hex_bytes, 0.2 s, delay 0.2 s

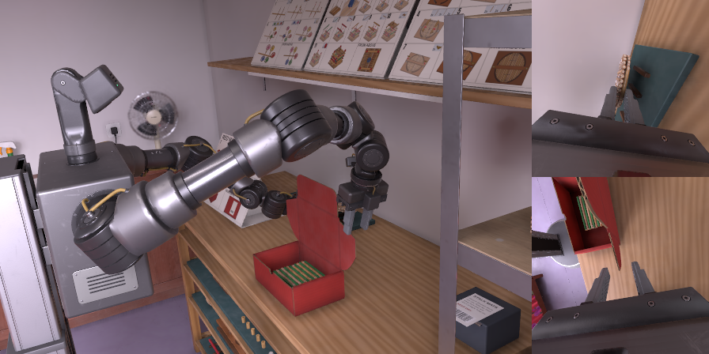R 174 496 1109, -15 96 24, 89 3 46, 40. L 156 642 1630, 87 26 41, -24 96 -12, 14. Base. Camera 720, -3 30 95, 100 9 0

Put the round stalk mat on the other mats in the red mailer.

800800800800800800A3E800800800800800800FFF800800800
